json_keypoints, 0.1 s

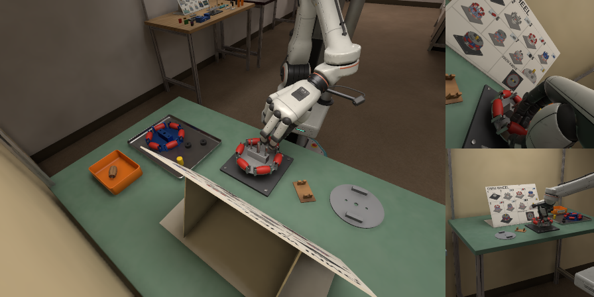R 565 91 80, 16 -30 -94, 91 -33 26, 18, tips 21 47 176, 34 85 178, 9 87 177, -14 60 79, -31 59 72. Camera 1068 231 555, -59 -40 -71, -52 85 -5
{"arm": {"points": [546.0, 127.5, 192.9, 547.6, 97.8, 75.1, 582.0, 85.2, 84.8], "thumb": [21.2, 47.0, 176.4], "index": [34.1, 85.5, 177.7], "middle": [8.9, 86.9, 177.2], "ring": [-14.1, 60.1, 79.4], "little": [-31.3, 59.1, 72.4]}}

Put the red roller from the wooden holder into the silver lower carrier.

{"arm": {"points": [542.7, 120.8, 193.4, 553.8, 94.5, 76.2, 574.7, 86.5, 82.3], "thumb": [23.2, 63.9, 171.4], "index": [32.6, 77.1, 175.1], "middle": [8.7, 79.4, 174.4], "ring": [-14.2, 60.5, 79.0], "little": [-30.4, 59.1, 72.9]}}
